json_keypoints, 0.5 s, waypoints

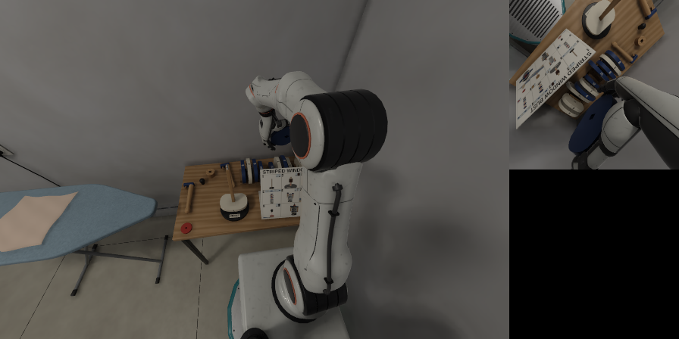R 648 -92 400, 24 -83 -50, 14 54 -83, 136, tips 23 -22 169, 32 170 167, 5 161 174, -22 181 159, -49 163 134. Base. Camera 18 147 920, 64 -8 -76, -13 -99 0
{"arm": {"points": [619.2, 8.0, 460.2, 636.8, -134.0, 464.6, 658.7, -49.4, 335.1], "thumb": [22.7, -22.0, 169.0], "index": [31.6, 169.6, 166.7], "middle": [5.4, 160.7, 174.1], "ring": [-21.8, 181.5, 159.2], "little": [-49.1, 163.2, 133.9]}, "base": [0.0, 0.0, 0.000]}

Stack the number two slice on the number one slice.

{"arm": {"points": [560.7, 59.6, 486.7, 630.7, -58.9, 526.3, 601.7, -22.7, 377.0], "thumb": [22.0, -15.6, 171.1], "index": [31.5, 169.1, 167.0], "middle": [5.7, 151.1, 175.7], "little": [-49.0, 163.3, 133.9]}, "base": [0.0, -0.1, 0.000]}
